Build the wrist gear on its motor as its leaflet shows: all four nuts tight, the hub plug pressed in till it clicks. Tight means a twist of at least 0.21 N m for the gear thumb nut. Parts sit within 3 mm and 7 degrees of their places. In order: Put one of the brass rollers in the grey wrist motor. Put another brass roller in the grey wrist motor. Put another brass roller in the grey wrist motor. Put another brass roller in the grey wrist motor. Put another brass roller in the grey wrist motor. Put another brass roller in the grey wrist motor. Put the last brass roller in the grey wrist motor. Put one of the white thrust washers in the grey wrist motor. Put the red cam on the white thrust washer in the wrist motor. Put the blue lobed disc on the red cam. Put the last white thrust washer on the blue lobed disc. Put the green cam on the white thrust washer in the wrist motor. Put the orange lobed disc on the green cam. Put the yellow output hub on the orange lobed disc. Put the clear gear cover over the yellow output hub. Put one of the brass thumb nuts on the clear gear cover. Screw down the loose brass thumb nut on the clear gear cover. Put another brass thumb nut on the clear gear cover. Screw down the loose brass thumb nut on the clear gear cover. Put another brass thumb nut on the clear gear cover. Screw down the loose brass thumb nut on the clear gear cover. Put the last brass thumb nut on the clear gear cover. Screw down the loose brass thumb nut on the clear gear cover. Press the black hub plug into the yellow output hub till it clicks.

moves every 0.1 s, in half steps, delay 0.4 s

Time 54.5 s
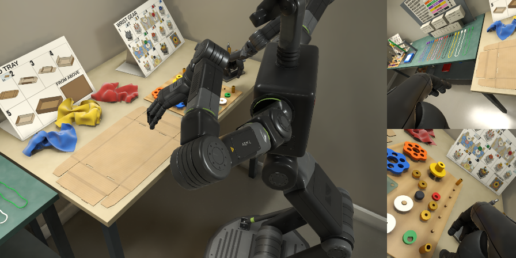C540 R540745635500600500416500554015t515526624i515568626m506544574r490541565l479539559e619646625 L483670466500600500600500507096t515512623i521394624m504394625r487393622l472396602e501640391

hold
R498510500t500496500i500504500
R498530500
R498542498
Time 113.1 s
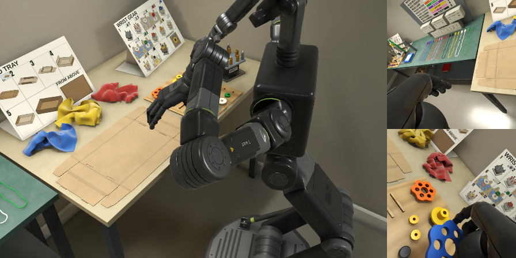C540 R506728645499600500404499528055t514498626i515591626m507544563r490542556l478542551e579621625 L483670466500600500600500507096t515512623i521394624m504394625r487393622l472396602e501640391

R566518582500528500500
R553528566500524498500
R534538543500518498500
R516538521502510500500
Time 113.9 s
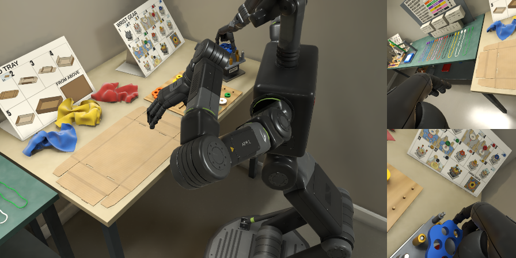C540 R533730679499600499422500562055t514498626i515591626m507544563r490542556l478542551e577621625 L483669466500600500600500507096t515512623i521394624m504394625r487393622l472396602e501640391

hold
R498500498500502500500
R498500498504510497500
R497500496504516497500
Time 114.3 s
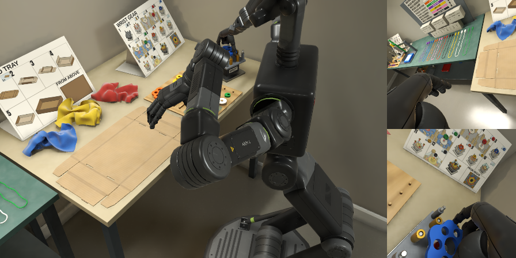C540 R534734681499600500423500563055t514498626i515591626m507544563r490542556l478542551e581625627 L483669466500600500600500507096t515512623i521394624m504394625r487393622l472396602e501640391

R497504496504512497500
R500508498
R498510498
R498498498
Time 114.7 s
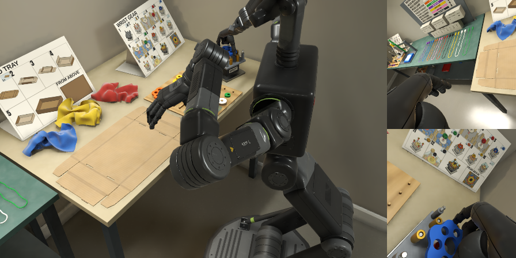C540 R534734681500600501426499567055t514498626i515591626m507544563r490542556l478542551e588627628 L482670466500600500600500507096t515512623i521394624m504394625r487393622l472396602e501640391

hold
hold
hold
hold
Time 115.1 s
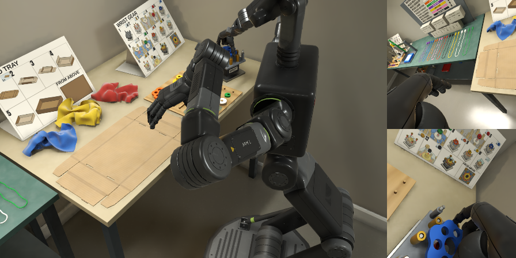C540 R534735681501600503428499569055t514498626i514591626m507544563r490542556l478542551e593631629 L483669466500600500600500507096t515512623i521394624m504394625r487393622l472396602e501640391

hold
hold
R497500496
R499500496
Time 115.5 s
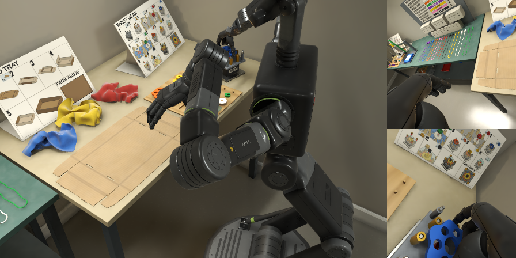C540 R534735681501600503428499569055t514498626i515591626m507544563r490542556l478542551e592630629 L483670466500600500600500507096t515512623i521394624m504394625r487393622l472396602e501640391

R501500496498494500500
R502500498498490500500
R498500500500494498500t501517501i502480500m500501500r500501500
R496500503500502498500
R496500501500510500500
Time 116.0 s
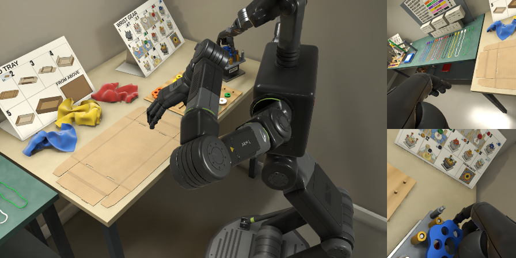C540 R534735680501600503428499569055t514498626i514591626m507544563r490542556l478542551e593631629 L483669466500600500600500507096t515512623i521394624m504394625r487393622l472396602e501640391

R498500498500514500500
R497500496500512500500
R499500496
R500500498500498500500
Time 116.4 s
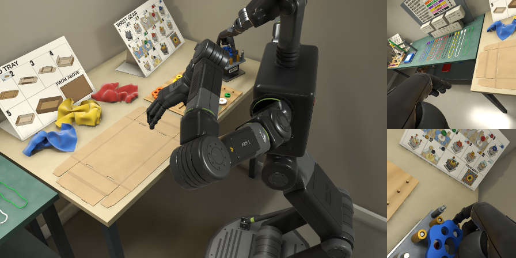C540 R534735681502600502426500567055t515498625i515591626m507545563r490543556l478542551e590629629 L483670466500600500600500507096t515512623i521394624m504394625r487393622l472396602e501640391

R500500500500492500500
hold
hold
hold
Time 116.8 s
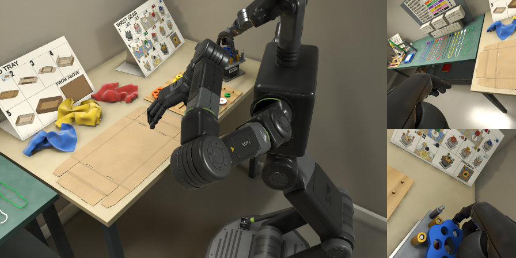C540 R534735680501600502431499572055t515498625i516591626m507545563r490543556l478542551e595632630 L483669466500600500600500507096t515512623i521394624m504394625r487393622l472396602e501640391

hold
R498504498
R498508498
R498512498
R498498498t503518502i500481500
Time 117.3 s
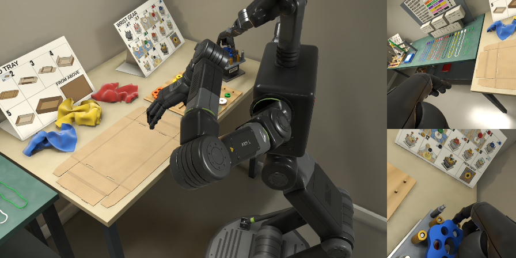C540 R534735681501600502428499570055t515498625i516591626m507545563r490543556l478542551e593631629 L483670466500600500600500507096t515512623i521394624m504394625r487393622l472396602e501640391

hold
R498494500
hold
hold
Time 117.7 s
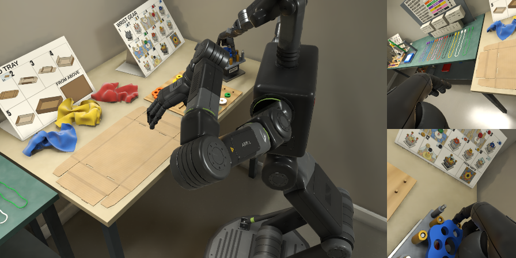C540 R534736680501600502428499570055t514498625i516591626m507545563r490543556l478542551e594632630 L483669466500600500600500507096t515512623i521394624m504394625r487393622l472396602e501640391

hold
hold
R498500498
R495500497
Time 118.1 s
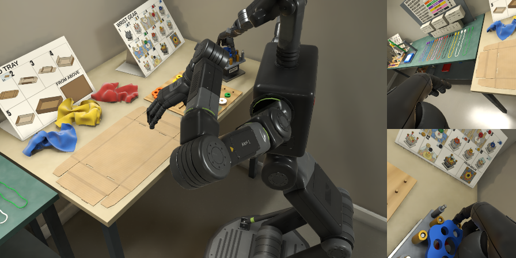C540 R534736680501600502428499569055t516497625i515590626m507545563r490543556l478542551e593632630 L483670466500600500600500507096t515512623i521394624m504394625r487393622l472396602e501640391

R497502496500494500500
R499502496500490500500
R500502498
R500500500500502500500t500518501
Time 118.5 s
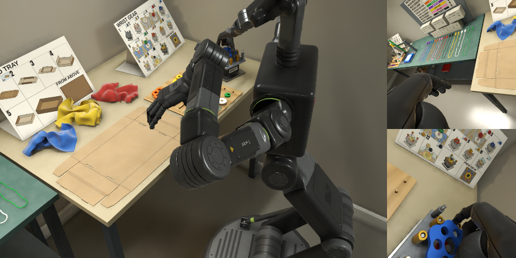C540 R534736680501600502428499569055t516497625i515590626m507545563r490543556l478542551e593632630 L483669466500600500600500507096t515512623i521394624m504394625r487393622l472396602e501640391

R498500500500510500500
R498500500500514500500t499518501i502481500
R496500501500512500500
hold
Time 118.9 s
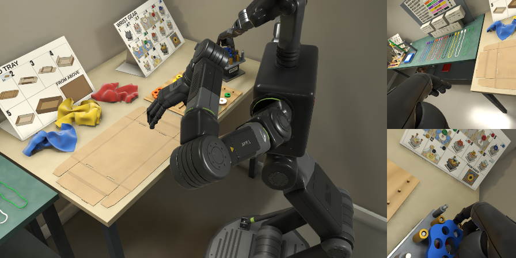C540 R534736680501600502425499566055t516498625i514591626m507545563r490543556l478542551e590630630 L483670466500600500600500507096t515512623i521394624m504394625r487393622l472396602e501640391

R498500498502498500500
R500500498502492500500
R500500498500494500500
Rt503518502
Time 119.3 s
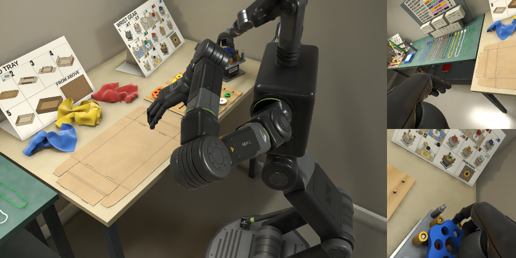C540 R533736680501600502431500572055t514498625i516590626m507545563r490543556l478542551e596634630 L483669466500600500600500507096t515512623i521394624m504394625r487393622l472396602e501640391

hold
hold
hold
R498502498
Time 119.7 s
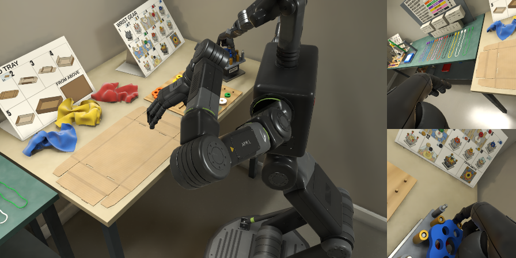C540 R534737680501600502428499570055t514498625i515591626m507545563r490543556l478542551e595633630 L483669466500600500600500507096t515512623i521394624m504394625r487393622l472396602e501640391

R498506500
R500510500
R498512500
R498514498
R498512500
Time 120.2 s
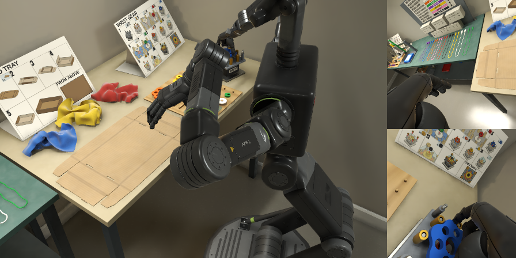C540 R534737680501600502428499570055t515498625i515591626m507545563r490543556l478542551e595633630 L483669466500600500600500507096t515512623i521394624m504394625r487393622l472396602e501640391

R498512500
R498512498
R498510498
R500512498
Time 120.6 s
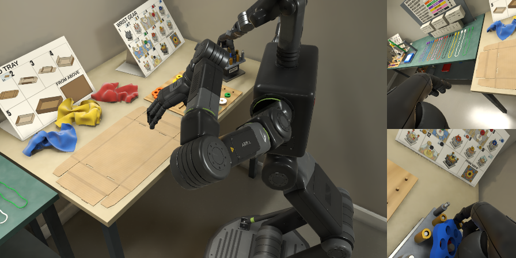C540 R534739680501600502428500570055t515498625i515591626m507545563r490543556l478542551e597637631 L483670466500600500600500507096t515512623i521394624m504394625r487393622l472396602e501640391

R498498498
hold
R498498500
hold
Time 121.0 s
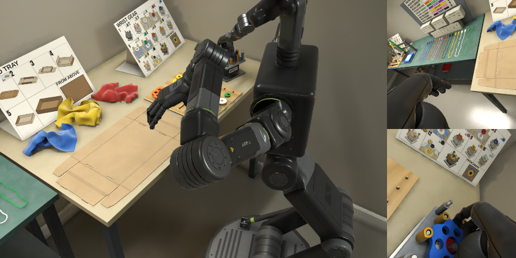C540 R534741680501600502428499570055t515498625i515591626m507545563r490543556l478542551e598639632 L483669466500600500600500507096t515512623i521394624m504394625r487393622l472396602e501640391

hold
hold
hold
R500498498
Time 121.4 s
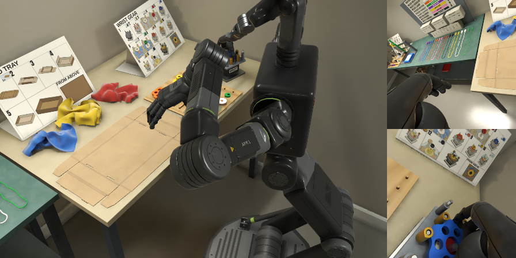C540 R534741680501600502428499570055t515498625i515591626m507545563r490543556l478542551e598639632 L483669466500600500600500507096t515512623i521394624m504394625r487393622l472396602e501640391

R499500496
R500500498500494500500
R500500500500490500500
Rt500517502
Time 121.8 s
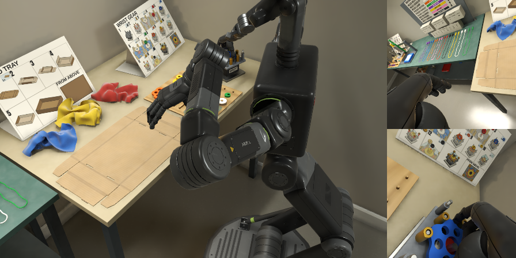C540 R534741681501600502428499570055t515498625i515591626m507545563r490543556l478542551e598639632 L483669466500600500600500507096t515512623i521394624m504394625r487393622l472396602e501640391

R496500501500502498500
R496500499500510498500
R495500497500514500500
R497500496500512500500
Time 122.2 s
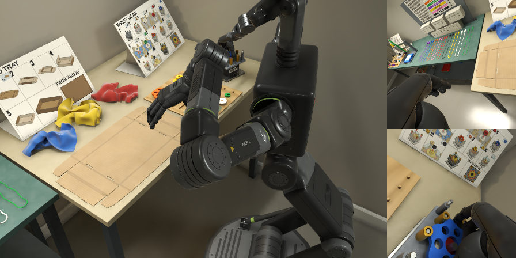C540 R534741681501600502425499566055t516498625i515591626m507545563r490543556l478542551e595637632 L483669466500600500600500507096t515512623i521394624m504394625r487393622l472396602e501640391

R500500498500508500500
R500500498500498500500
R500500500500492500500
Rt503517502
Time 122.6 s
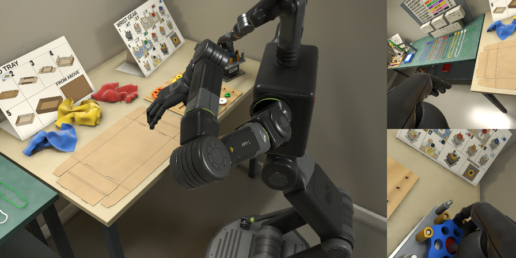C540 R533741680501600502430499571056t514497625i515590626m507545563r490543556l478542551e599640632 L483670466500600500600500507096t515512623i521394624m504394625r487393622l472396602e501640391

hold
hold
R498502498
R498508498500498500500
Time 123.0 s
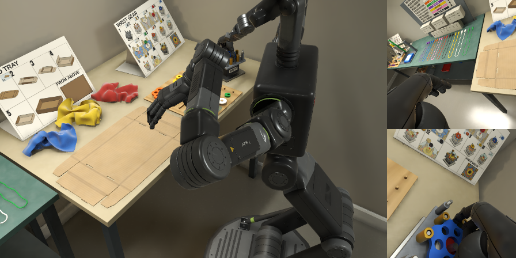C540 R534741680501600502429499570055t514497625i516591626m507545563r490543556l478542551e599640632 L483669466500600500600500507096t515512623i521394624m504394625r487393622l472396602e501640391

R500510498
R498498500500500500500
hold
hold
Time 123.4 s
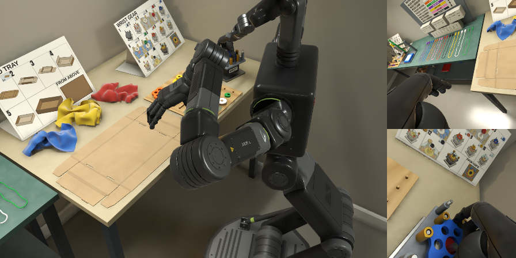C540 R534741680501600502428499569056t515497625i515590626m507545563r490543556l478542551e598640632 L483669466500600500600500507096t515512623i521394624m504394625r487393622l472396602e501640391

hold
R498496498
hold
hold
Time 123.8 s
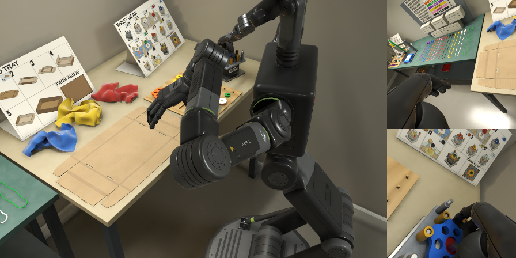C540 R534742681501600502428499569055t515498625i516591626m507545563r490543556l478542551e598640632 L483669466500600500600500507096t515512623i521394624m504394625r487393622l472396602e501640391

R497498496
R499500496500500498500
R499500496500498498500
R500502498500492500500
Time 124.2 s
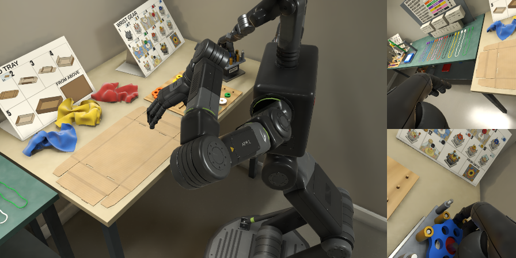C540 R534742681501600502428499569055t515498625i516591626m507545563r490543556l478542551e598640632 L483669466500600500600500507096t515512623i521394624m504394625r487393622l472396602e501640391

R500502498500492500500
R500502500500498500500
R498502500500506500500
R496502499500512500500
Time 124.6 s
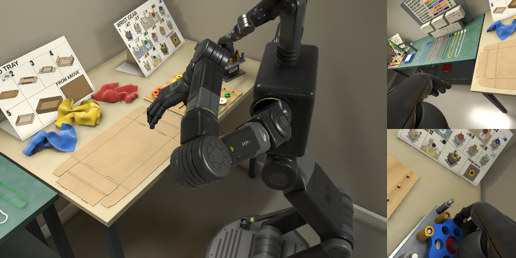C540 R534742680501600502426499568055t515498625i515591626m507545563r490543556l478542551e597639632 L483669466500600500600500507096t515512623i521394624m504394625r487393622l472396602e501640391

R495502497500514500500
R497502496500510498500
R499502496500502498500
R500500498500494500500t505517502
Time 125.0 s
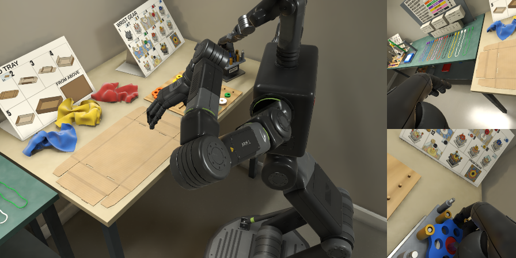C540 R534743681501600502427499568055t516497625i515591626m507545563r490543556l478542551e597640633 L483670466500600500600500507096t515512623i521394624m504394625r487393622l472396602e501640391

R500500500500492500500
hold
hold
Rt501516501
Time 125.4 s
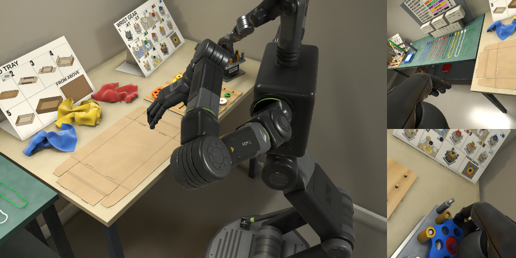C540 R534743680501600502430499571055t513498625i516591626m507545563r490543556l478542551e600642633 L483669466500600500600500507096t515512623i521394624m504394625r487393622l472396602e501640391

Rt501508501i500491501
R498498498t500499500i500501500
hold
R498494498t500498500i500501500
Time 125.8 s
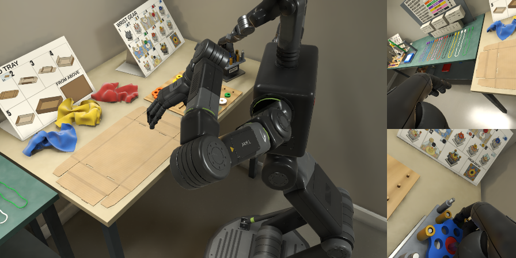C540 R534743681501600502428499569055t516498625i515591626m507545563r490543556l478542551e599641633 L483669466500600500600500507096t515512623i521394624m504394625r487393622l472396602e501640391

R498478498t501499500i500501500
R497458496t501498500i500502500
R496438480500492500500
R494430456500484500500t500501500
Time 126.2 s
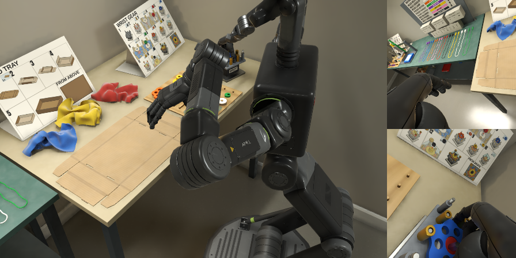C540 R534743680501600502428499569059t515495625i516593626m507545563r490543556l478542551e598641633 L483669466500600500600500507096t515512623i521394624m504394625r487393622l472396602e501640391

R485440419500472500500i500505500m500499504r500499502l500499501
R482462389498464500500t499500500m500499506r500498506l501498505
R483484373498462500500m500500506r500499504l500498504
R485500371498462500500t499498500m500500506r500497504l501499506
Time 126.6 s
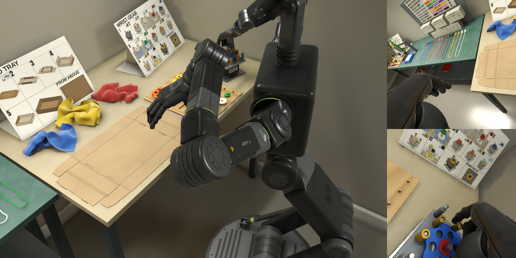C540 R533732677501600502424499565061t516494625i516595626m507545563r490543556l478542551e593627627 L483669466500600500600500507096t515512623i521394624m504394625r487393622l472396602e501640391

R485516371496462501500i500501500m500499505r500498504l501499504
R485526373498462498500m500499504l501499504
R481540373498462498500t500499500l500500502
R480548380498464498500r500500502l500500501
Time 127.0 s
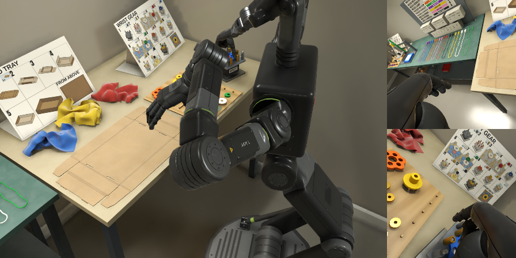C540 R531727656500600502412499547063t515494625i516600626m507545569r490541560l478540555e598621622 L482670465500600500600500507096t515512623i521394624m504394625r487393622l472396602e501640391

R483560395498466500500m500500501r500501501
R486570409498468500500r500501501
R490576435498476500500r500501501
R493572461498486498500
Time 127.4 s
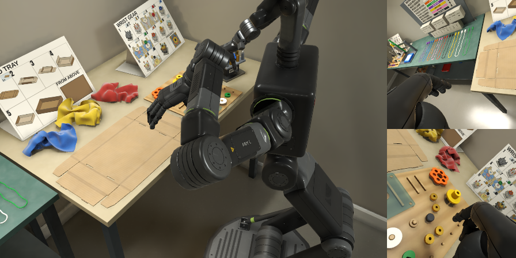C540 R528733631500600501403500522064t515493625i516600626m507544574r490539564l478539559e610632624 L483669466500600500600500507096t515512623i521394624m504394625r487393622l472396602e501640391

R495544485500494500500
R497516494
hold
hold
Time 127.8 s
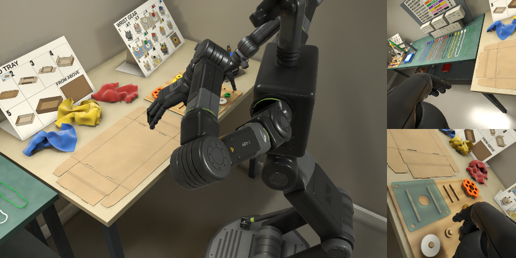C540 R526749614500600500400500502064t515493625i516600626m507544574r490540566l478539559e608653633 L483669466500600500600500507096t515512623i521394624m504394625r487393622l472396602e501640391

hold
R498518500t500504500i499497500
R498538502t500510500i499491500
R498544500t500511500
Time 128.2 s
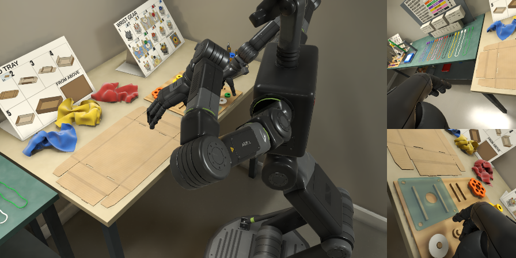C540 R526751613500600500400500501064t515493625i516600626m507544574r490540566l478539559e608655633 L483669466500600500600500507096t515512623i521394624m504394625r487393622l472396602e501640391

R498534500500498500500t500510500
R498520500t500504500i501494499
Rt500503500i501498500
Rt500502500i500497500
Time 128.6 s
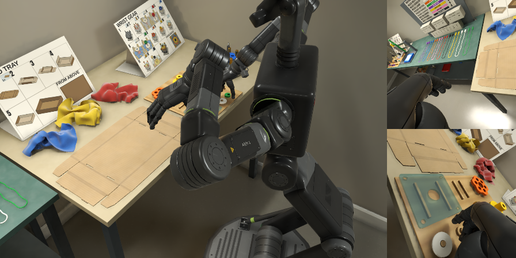C540 R526756613500600500400500501053t515500625i515593627m507544574r490540566l478539559e607658634 L483670466500600500600500507096t515512623i521394624m504394625r487393622l472396602e501640391

Rt500503500i500497500
hold
Rt500503500i500497500m500500499
Rt500499500i500499500m499500500
Rt500502500i500496500
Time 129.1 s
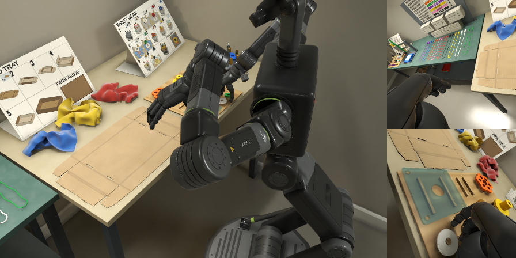C540 R526760613500600500400500500042t515508625i515585626m507544574r490540566l478539559e605661636 L483669466500600500600500507096t515512623i521394624m504394625r487393622l472396602e501640391

Rt500502500
Ri500496500
Rt500503500i500495500m501500500
Rt500503500i500495500
Ri500495500
Rt500503500i500494500
Rt500504500i500494500
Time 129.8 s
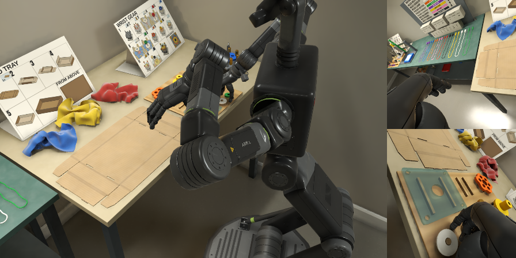C540 R526760613500600500400500500036t515511625i515580626m506544574r490540566l478539559e605661636 L483669466500600500600500507096t515512623i521394624m504394625r487393622l472396602e501640391

Rt500504500i500497500
Rt500505500i500499500
Rt500505499
Rt500501499i500496499
